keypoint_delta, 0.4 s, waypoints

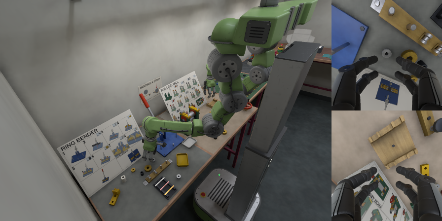R 313 731 1225, 0 100 0, 27 0 -96, 39, tips 18 -27 146, 18 27 146, -18 28 147, -18 -27 146. L -150 791 660, -15 99 3, -26 -1 -97, 37, tips 18 26 147, 18 -26 146, -18 -26 146, -18 26 147. Base. Camera 841, -4 58 82, 100 7 0

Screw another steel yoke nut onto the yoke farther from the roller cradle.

R500500499501500497499500506t500500500i500500500m500500499r500500500 L500530499499501498501499506t500500500i500499501m500501500r500500500 B500500500
